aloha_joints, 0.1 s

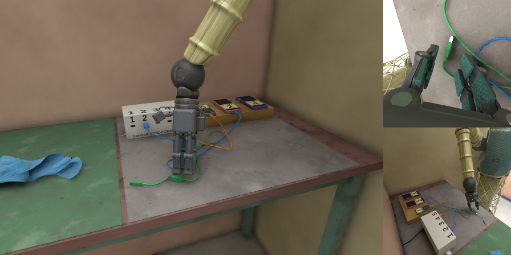R joints 122 10 21 101 -13 -33 -17, 705 -65 46, -16 26 -95, 53 -79 -31, 40. Torso joints 816. Camera 333 307 394, 62 -67 -42, -74 -68 -1
[2.130, 0.177, 0.362, 1.756, -0.226, -0.581, -0.304, 0.36, 0.816]

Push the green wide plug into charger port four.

[2.124, 0.178, 0.363, 1.749, -0.229, -0.586, -0.311, 0.15, 0.816]
